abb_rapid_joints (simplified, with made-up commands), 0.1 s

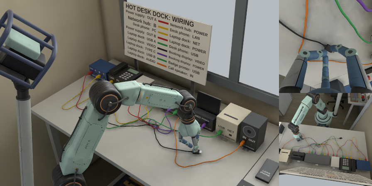R joints 27 15 90 3 57 34, 483 -240 40, 6 -11 -99, 48 -87 13, 16, tips 0 -3 139, 20 12 147, -19 11 147. Torso joints 41. Base. Camera -504 -883 1179, 59 56 -58, 65 -76 -7
MoveAbsJ [26.6,14.7,90.3,2.6,56.5,33.9], v10, fine, tool0;
g_MoveTo 16.3;
Set_thumb [0.0,-3.2,138.9];
Set_index [19.9,11.7,146.6];
Set_middle [-19.3,11.1,146.7];
Set_torso [41.3];
Set_base [0.0,0.0,0.0];

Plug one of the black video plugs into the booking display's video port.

g_MoveTo 30.6;
Set_thumb [0.0,24.8,111.0];
Set_index [20.2,11.7,146.6];
Set_middle [-19.4,11.4,146.6];
